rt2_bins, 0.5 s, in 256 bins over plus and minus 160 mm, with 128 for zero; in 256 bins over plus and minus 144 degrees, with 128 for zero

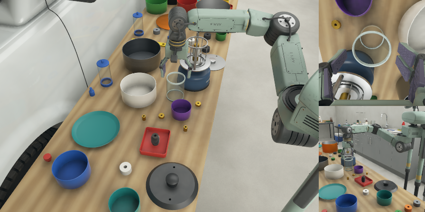R 727 -14 130, 0 0 -100, 81 59 -1, 94. Base. Camera 108 636 847, 52 -47 -71, -68 -74 -1

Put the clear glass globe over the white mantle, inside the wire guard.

0 127 127 117 128 128 128 55 128 128 128
